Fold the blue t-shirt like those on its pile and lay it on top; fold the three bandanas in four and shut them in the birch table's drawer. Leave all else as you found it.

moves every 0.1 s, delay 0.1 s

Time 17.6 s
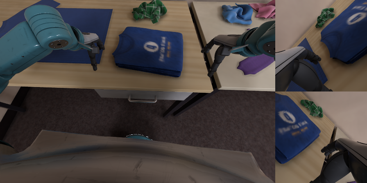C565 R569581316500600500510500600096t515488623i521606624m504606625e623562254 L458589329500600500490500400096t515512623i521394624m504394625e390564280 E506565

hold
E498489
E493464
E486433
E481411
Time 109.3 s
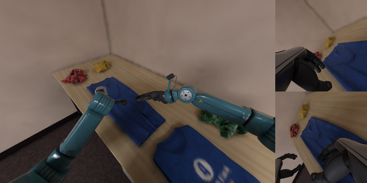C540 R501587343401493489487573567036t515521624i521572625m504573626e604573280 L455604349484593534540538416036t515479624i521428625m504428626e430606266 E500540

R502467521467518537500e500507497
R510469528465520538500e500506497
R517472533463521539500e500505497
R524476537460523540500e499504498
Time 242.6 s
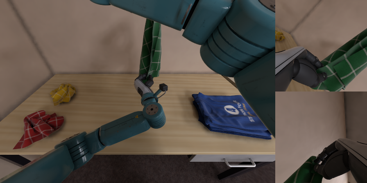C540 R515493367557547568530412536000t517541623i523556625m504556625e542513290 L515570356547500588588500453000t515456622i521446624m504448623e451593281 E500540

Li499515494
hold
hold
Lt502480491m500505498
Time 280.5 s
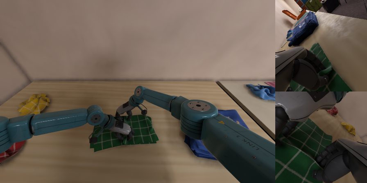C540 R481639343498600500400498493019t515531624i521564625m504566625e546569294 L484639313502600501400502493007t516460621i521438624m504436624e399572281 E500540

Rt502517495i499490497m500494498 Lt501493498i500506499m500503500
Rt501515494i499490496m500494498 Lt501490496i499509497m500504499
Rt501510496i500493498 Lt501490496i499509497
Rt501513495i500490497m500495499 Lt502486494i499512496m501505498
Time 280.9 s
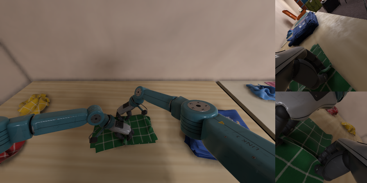C540 R481639343498600500400498493001t516543621i520558623m504560623e546569294 L484639313502600501400502493002t515457620i521440624m504439623e399572281 E500540

Rt501514494i500489496 Lt503486494i500512496
Rt501515494i500488496m500495499 Lt504486494i500512496m500505499
Rt501516493i499487495 Lm500505499
Rm500495498 Lt503485494
Rt501517493i499486495 Li499513495m500506498
Lt503484493
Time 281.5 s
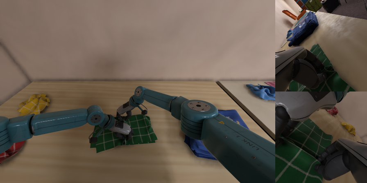C540 R481639343498600500400498493000t516543621i520559624m504557623e546569294 L484639313502600501400502493000t514455621i521441624m504441624e399572281 E500540

Ri500485495
Rt502518492m501494498 Li499514495
Ri500484494
hold
Rm500494498 Lt503483493m500507498
hold
hold
Rt501519491 Lt504482492i499515494m501507497
Rm500494497
Ri498484493
Lm500508497
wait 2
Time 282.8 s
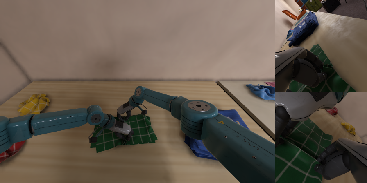C540 R481639343498600500400498493000t517543622i521558625m504556624e546569294 L484639313502600501400502493000t515455622i522442625m505441625e399571281 E500540

R500497501 L500496500
R500491501 L500490500
R500483500 L500482500i498516494
R500476499 L500477499
R500474500 L500475499
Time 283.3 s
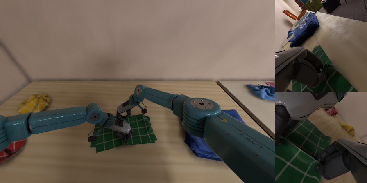C540 R481634343498600500400498493000t517543622i521558625m504556624e550565296 L484634313502600501400502493000t515456622i523442625m504442625e397569281 E500540

R500474500 L500474501t503481491
R499474500 L499474500
R499474500 L499474500m500508496
R499475500 L499475500
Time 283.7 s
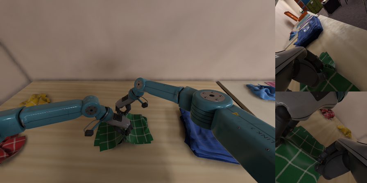C540 R481622343498600500400498493000t517543622i521558625m504556624e554559298 L483622313502600501400502493000t515456622i523442625m504442625e395564281 E500540

R498475500 L499475500499500500500e497485502
R498475500 L498475500
R498474500 L498475499
R498475500 L498475499
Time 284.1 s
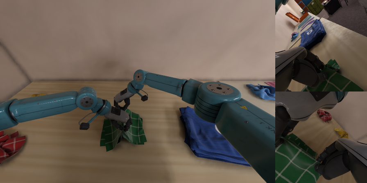C540 R480613343498600500400498493000t517543622i521558625m504556624e556554299 L483613313502600500400502493000t515456622i523442625m504442625e394558282 E500540

R498474500 L498474500
R498475500 L498475500
R498475500e501483501 L498474500
R498474499 L498475500
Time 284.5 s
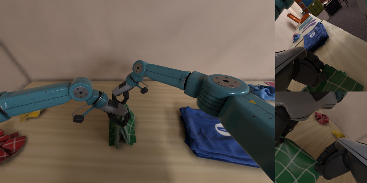C540 R479600343498600500400498493000t517543622i521558625m504556624e556547300 L482600313502600500400502493000t515456622i523442625m504442625e393554282 E500540

R498475500 L498475500
R498480500 L499480500
R499486499 L499486500e499490500
R499492500 L500492500
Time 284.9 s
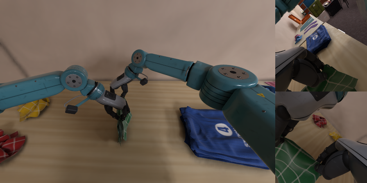C540 R479592342498600500400498493000t517543622i521558625m504556624e556542300 L481592313502600500400502493000t515456622i523442625m504442625e392549282 E500540

hold
R500500500
hold
hold
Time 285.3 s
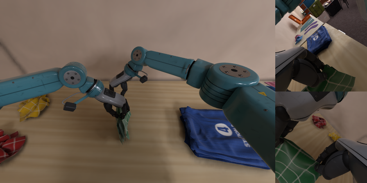C540 R479591342498600500400498493000t517543622i521558625m504556624e556542300 L481591313502600500400502493000t515456622i523442625m504442625e392549282 E500540

hold
hold
hold
hold
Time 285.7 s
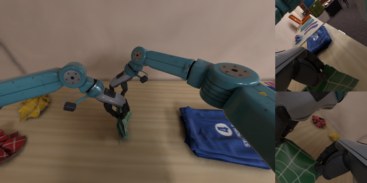C540 R479591342498600500400498493000t517543622i521558625m504556624e556542300 L481591313502600500400502493000t515456622i523442625m504442625e392549282 E500540

hold
R499505500500499501500 L499505500500500502500
R499510500 L500510500500499504500
R504514500500499501500 L504514500500499505500
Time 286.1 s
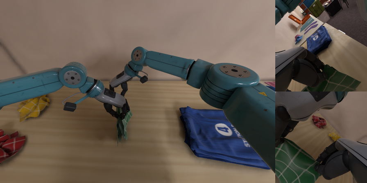C540 R478592342497600500400497493000t517543622i521558625m504556624e556544300 L481592313500600500400500493000t515456622i523442625m504442625e393549282 E500540

R510514500500499502500 L510514499500499505500
R517514500500500503500 L515513499500500504500
R520512500500501503500 L519512500500501503500
R521512500500501503500 L520512500500501502500
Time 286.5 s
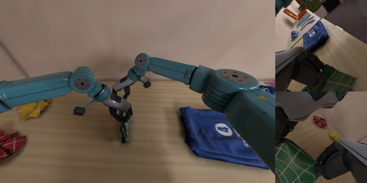C540 R484599342494600500400494492000t517543622i521558625m504556624e563548300 L486599313494600500401494492000t515456622i523442625m504442625e399550287 E500540

R521511500e522505498 L521511500500501502500
R522511500499501503500e523505497 L520511500500501503500
R522510500499501503500 L521511499500501503500
R522512499499501503500 L521511499500500503500
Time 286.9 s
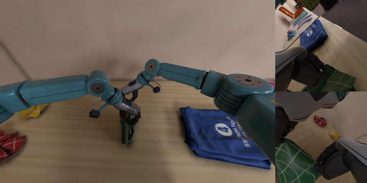C540 R492603342490600499401490494000t517543622i521558625m504556624e573551299 L494603313490600500401490494000t515456622i523442625m504442625e408552292 E500540

R521512499500500503500 L520511499500501503500
R522511499500500503500 L520511499500501503500
R522511499500501503500 L520511499500501503500
R521512500500501503500 L520512499500501503500e524500508
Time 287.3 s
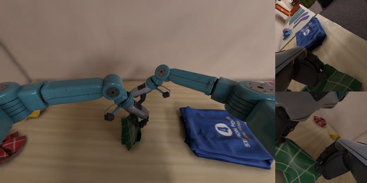C540 R502608342485599499401485495000t517543622i521558625m504556624e582555296 L503608312485599499401485495000t515456622i523442625m504442625e418553295 E500540

R520514500500501503500 L519513499500501503500
R520513500499501503500 L519513500500501503500
R520513499499501503500 L519513499500501503500
R520513499500501503500 L519513499500501503500
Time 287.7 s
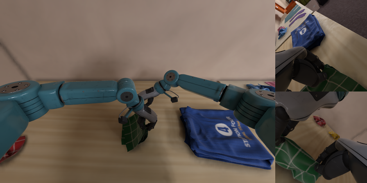C540 R509613342481598499402481496000t517543622i521558625m504556624e588560293 L510613312481598499402481496000t515456622i523442625m504442625e428554298 E500540

R520514499500501503500e514508492 L519513499500501503500
R519514500500501503500e512507492 L519514500500501503500
R520514500500501503500 L519514500500501503500
R520514499500501503500 L519514499500501503500
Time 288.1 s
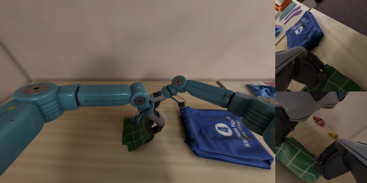C540 R517618342477597500403477497000t517543622i521558625m504556624e594564290 L518618312476597499403476498000t515456622i523442625m504442625e438557299 E500540

R520514499500501503500 L519513499
R519514500500501503500 L518514499501501502500
R519515500500501503500 L518515499501501503500
R519515499500501503500 L518515500500500503500
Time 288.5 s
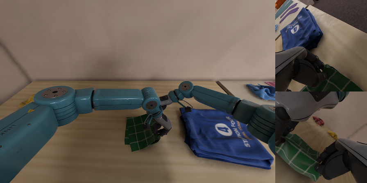C540 R526625341472596500404472499000t517543622i521558625m504556624e598569286 L527625311472596500404472499000t515456622i523442625m504442625e449560298 E500540

R519515499500500503500 L519514500500500503500e525515492
R518515500500500503500 L518515499500501503500e525519490
R518516500500501503500 L518515499501501503500e525518489
R519515499500501503500 L518515499501501503500
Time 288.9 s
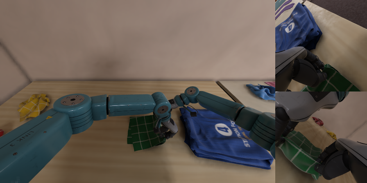C540 R533631341468595500405468499000t517543622i521558625m504556624e599573283 L533631311468595499405468500000t515456622i523442625m504442625e460567294 E500540

R519514499500500503500 L518514499500500503500
R516511500500500503500 L516511500500500503500
R511508500500500503500 L512508500501500503500
R506504500 L506504500
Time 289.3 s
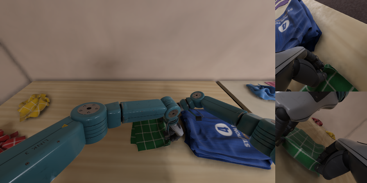C540 R540636341464593500407464500000t517543622i521558625m504556624e599577281 L540636311464593499407464500000t515456622i523442625m504442625e470568289 E500540

R502501500 L502501500
Lt503480491
hold
hold
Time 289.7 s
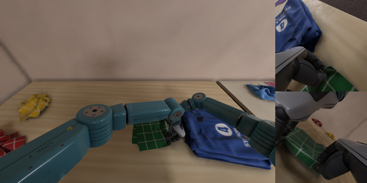C540 R541636341463593500407463500000t517543622i521558625m504556624e599577281 L541636311463593500407463500000t515455622i523442625m504442625e471568289 E500540

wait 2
R501499500t501518492i499484494 L501499500t503481491
R501497500t500511496i499489496m500498499 L501497500t502489495i498511496m500505498
R502495500t499494501i500501499m500506501 L502495500t501506501i498499499m500497500
R502493500500500499500t499490502i501503500m500505501 L502493500500500499500t500510502i499498500m500498500
R502492500500500498500t499483503i501510501m500510502e505491501 L503492500500500498500t501517502i499492500m500492500
